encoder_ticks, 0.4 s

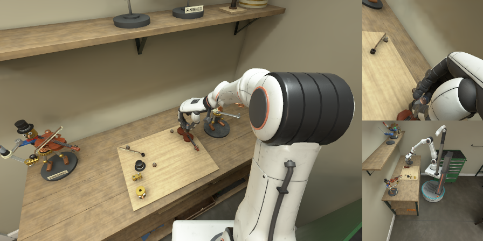R joints 2 17 112 43 50 -114, 612 119 173, 6 4 -100, 52 85 7, 9, tips 22 51 176, 33 80 178, 8 83 178, -14 61 79, -31 59 72. Torso joints 534. Base. Head 0 45. Camera 23 156 803, 71 0 -71, 0 -100 0
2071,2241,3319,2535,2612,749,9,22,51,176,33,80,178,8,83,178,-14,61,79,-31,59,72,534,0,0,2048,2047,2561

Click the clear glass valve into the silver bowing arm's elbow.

2156,2234,3189,2383,2785,778,0,22,76,167,31,68,173,8,69,172,-15,60,80,-30,59,72,534,0,0,2048,2048,2560
